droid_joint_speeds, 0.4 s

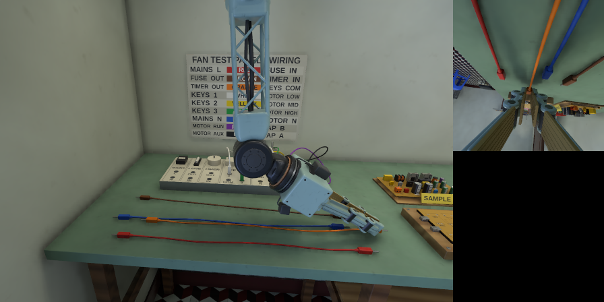R joints 58 67 120 -63 56 8, 53 -516 38, -87 -1 -50, 1 -100 0, 11. Torso joints 241. Base. Camera 361 2 416, 8 -93 -36, -100 -8 1

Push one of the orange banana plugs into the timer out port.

[0.12, -0.39, 0.03, 0.45, -0.24, -0.17, 1.00, 0.000, 0.000, 0.000, 0.000]
